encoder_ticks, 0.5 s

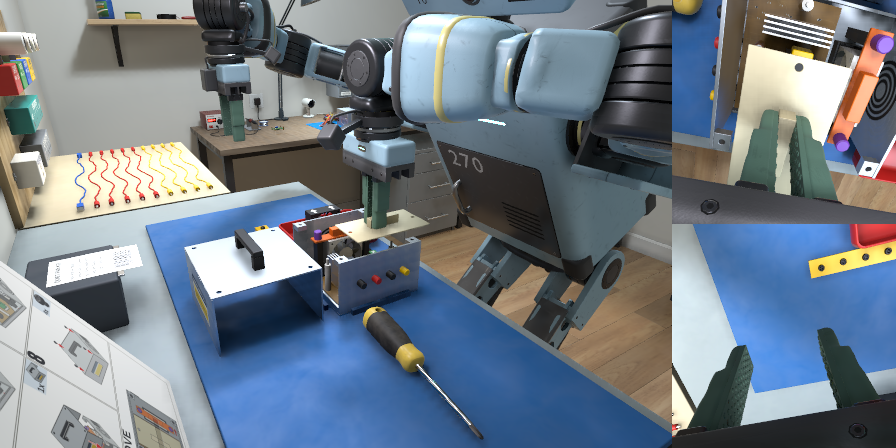R joints 139 38 -87 87 -76 105 -129, 548 -221 200, 0 0 -100, -1 100 0, 50. L joints 138 31 -94 112 -74 89 -100, 439 99 118, 0 0 -100, 0 -100 0, 11. Torso joints 356. Base. Camera 768 583 365, -44 -80 -40, -88 48 -1
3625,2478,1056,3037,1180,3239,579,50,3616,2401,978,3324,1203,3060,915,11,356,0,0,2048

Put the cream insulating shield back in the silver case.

3623,2478,1056,3037,1179,3238,578,50,3614,2397,969,3306,1197,3055,901,0,357,0,0,2048
